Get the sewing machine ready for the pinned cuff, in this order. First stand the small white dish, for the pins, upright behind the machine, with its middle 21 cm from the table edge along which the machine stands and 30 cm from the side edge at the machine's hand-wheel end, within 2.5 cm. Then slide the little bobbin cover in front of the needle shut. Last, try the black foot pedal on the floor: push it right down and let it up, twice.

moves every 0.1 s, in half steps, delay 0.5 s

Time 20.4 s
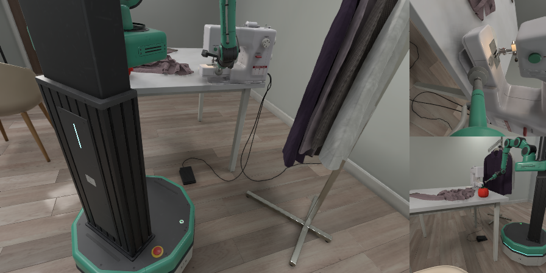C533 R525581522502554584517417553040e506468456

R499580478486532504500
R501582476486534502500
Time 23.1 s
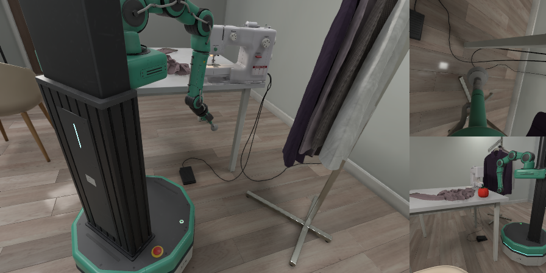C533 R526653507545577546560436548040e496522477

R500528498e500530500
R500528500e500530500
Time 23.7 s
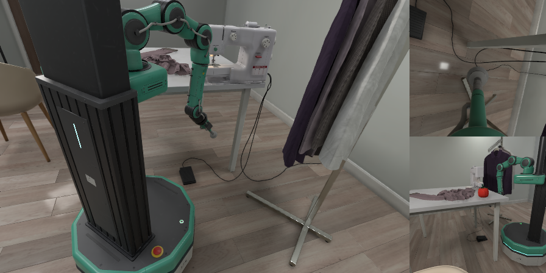C533 R526664507545577546560436548040e496533476

R500528500e500530500
R500528500e500530500
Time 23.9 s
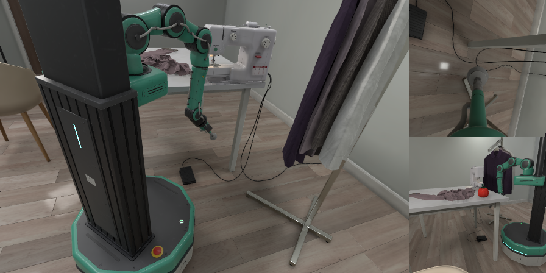C533 R526668507545577546560436548040e496537476

R500526498e500528500
R500526498e500528500
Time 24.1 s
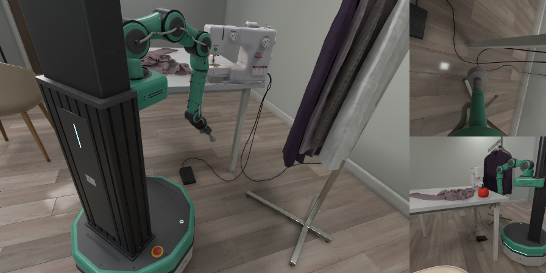C533 R526671507545577546560436548040e496540477

R500524500e500526500
R500524500e500526500
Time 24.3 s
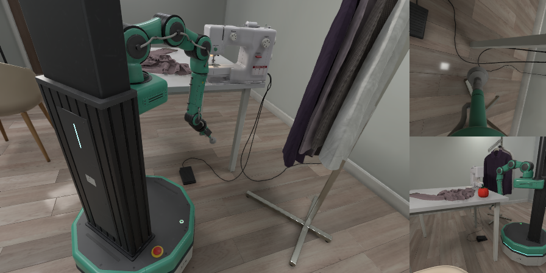C533 R526674507545577546560436548040e496543477

R500524498e500526500
R500524498e500526500
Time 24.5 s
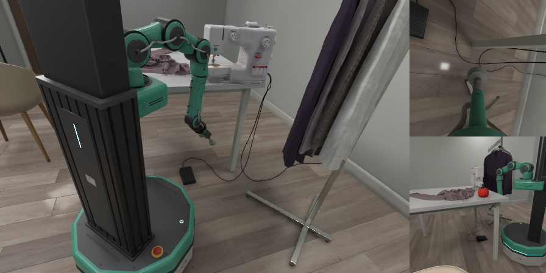C533 R526677507545577546560436548040e496546477

R500522498e500524500
R500520500e500522500
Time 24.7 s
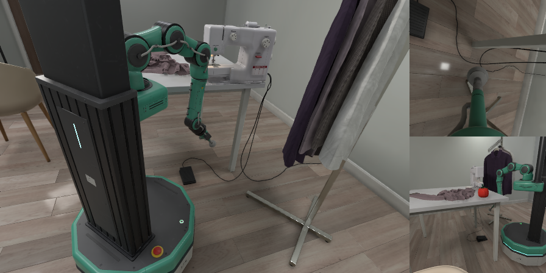C533 R526680507545577546560436548040e496549477

R500520500e500522500
R500518500e500520500
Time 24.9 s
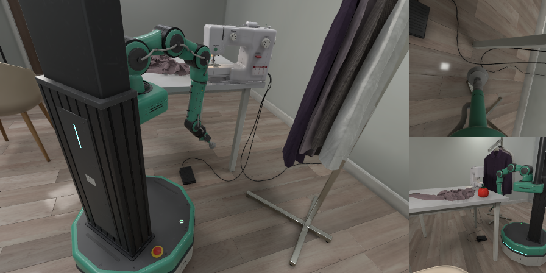C533 R526684507545577546560436548040e496552477

R500518498e500520500
R500518498e500520500
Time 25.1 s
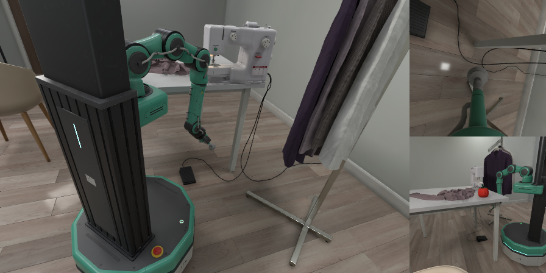C533 R526686507545577546560436548040e496554477

R500518498e500520500
R500516500e500518500
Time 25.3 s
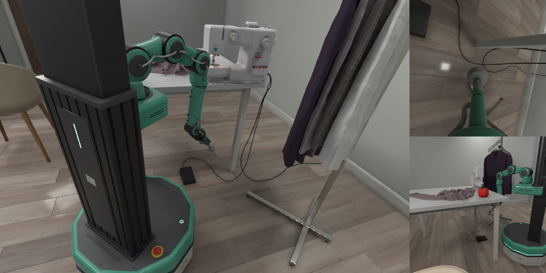C533 R526688507545577546560436548040e496557477

R500514500e500516500
R500514498e500516500
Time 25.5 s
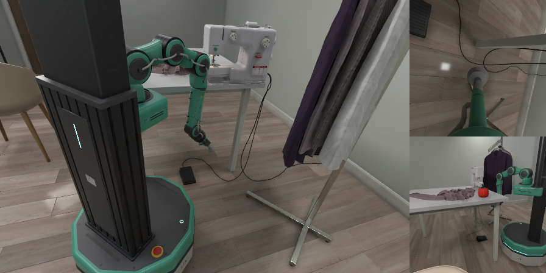C533 R526690507545577546560436548040e496559477

R500512498e500514500
R500508498e500510500
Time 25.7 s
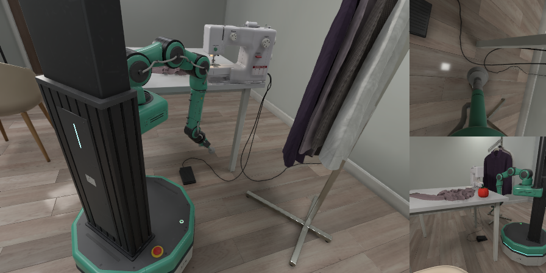C533 R526692507545577546560436548040e496561477

hold
hold
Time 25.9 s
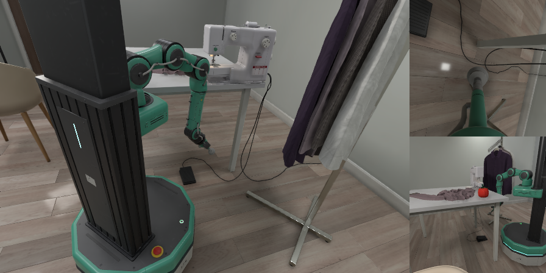C533 R526694507545577546560436548040e496562477

hold
R500502500
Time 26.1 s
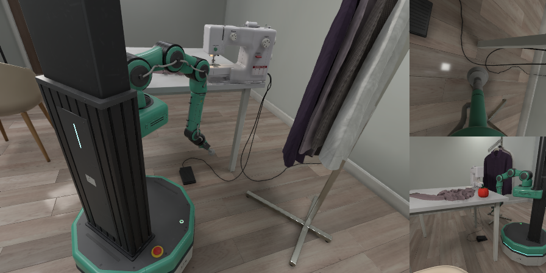C533 R526695507545577546560436548040e496564477

R500510500e500510500
R500520500e500520500
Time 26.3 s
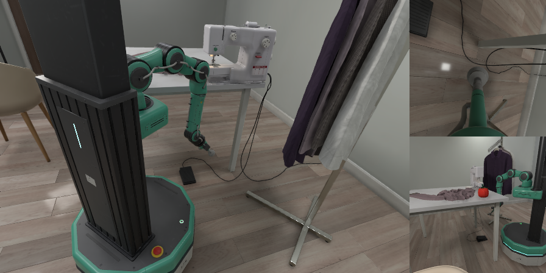C533 R526696507545577546560436548040e496564477

R500528498e500530500
R500536498e500536500
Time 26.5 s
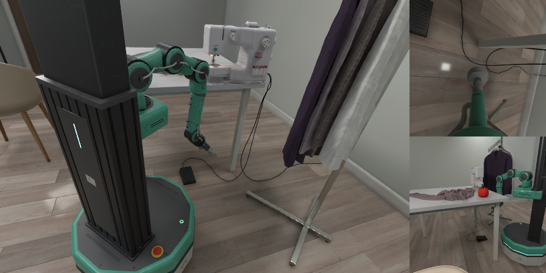C533 R526696507545577546560436548040e496564477

R500544498e500546500
R500552500e500552498
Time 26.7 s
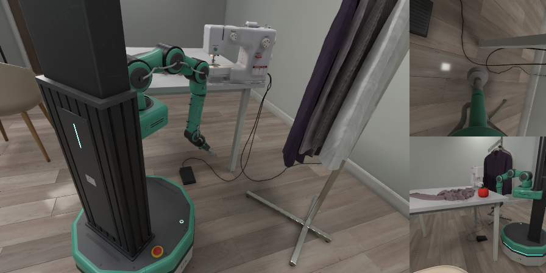C533 R526697507545577546560436548040e496565477

R500548500e500550500
R500546500e500546500
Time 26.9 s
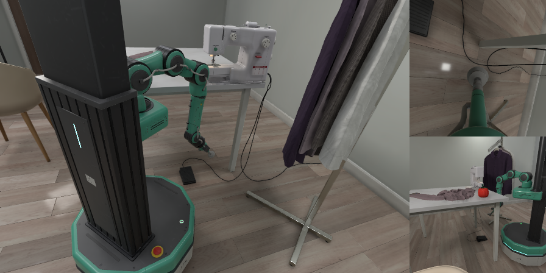C533 R526700507545577546560436548040e496568477

R500542500e500544500
R500542500e500544500
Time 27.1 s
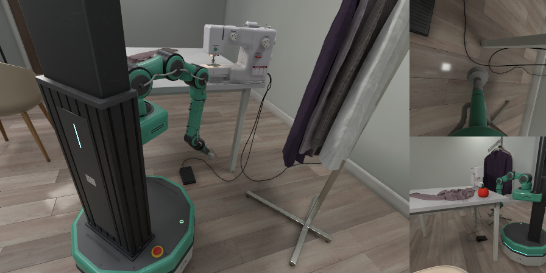C533 R526705507545577546560436548040e496573477

R500542498e500542500
R500540498e500540500
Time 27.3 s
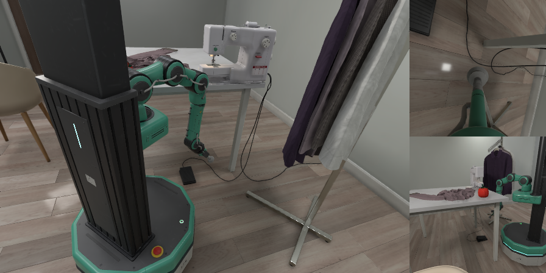C533 R526711507545577546560436548040e496579476

R500536498e500538500
R500536500e500536500
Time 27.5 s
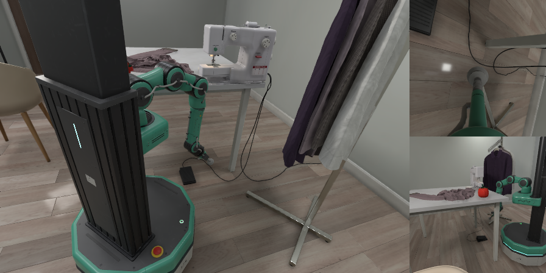C533 R526717507545577546560436548040e496584477

R500538500e500538500
R500536500e500538500
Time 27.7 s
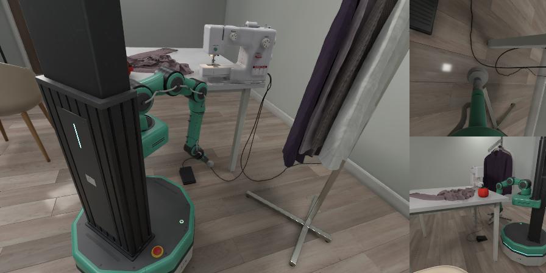C533 R526720507545577546560436548040e496589477

R500532498e500534500
R500530498e500530500
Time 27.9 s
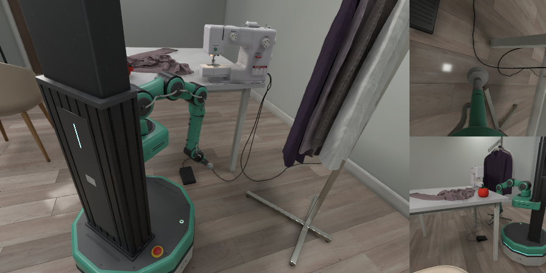C533 R526724507545577546560436548040e496593477

R500528500e502530500
R500530500e500532500
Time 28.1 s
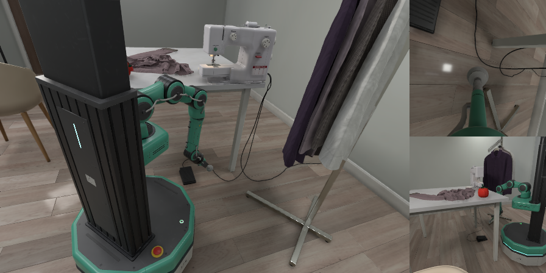C533 R526729507545577546560436548040e496597476

R500530500e500532500
R500532500e500532500
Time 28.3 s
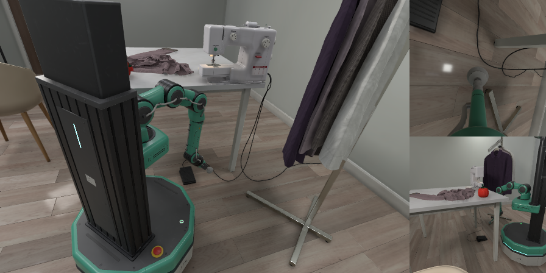C533 R526733507545577546560436548040e496601477

R500532500e500534500
R500532500e500532500
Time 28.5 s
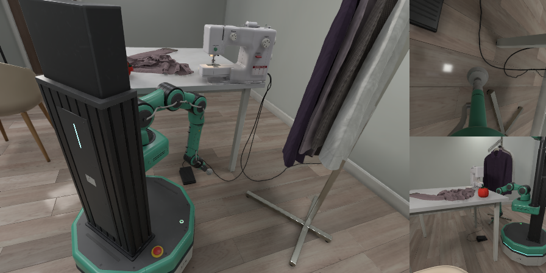C533 R526736507545577546560436548040e496604477

R500530500e500530500
R500528500e500530500
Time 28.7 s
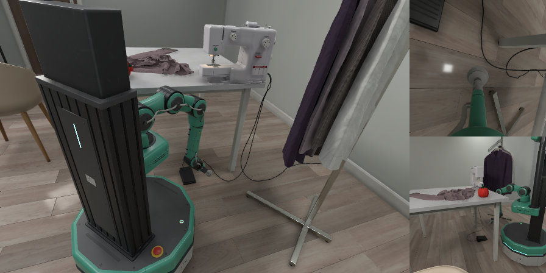C533 R526739507545577546560436548040e496607477

R500526500e502528500
R500526500e502530500
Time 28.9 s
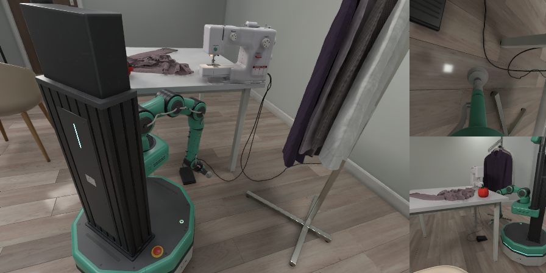C533 R526743507545577546560436548040e496611477

R500530500e500532500
R502528500e500530500
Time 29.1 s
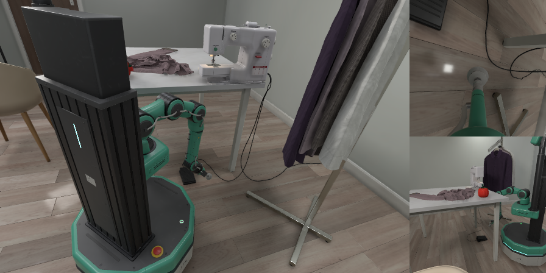C533 R526746507545577546560436548040e496614477

R500528500e500530500
R500524500e500526500
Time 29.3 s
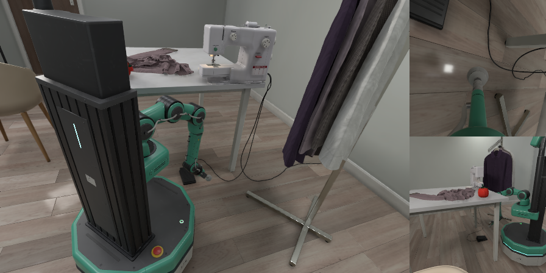C533 R526749507545577546560436548040e496617477

R500518500e500520500
R500510500e502512500
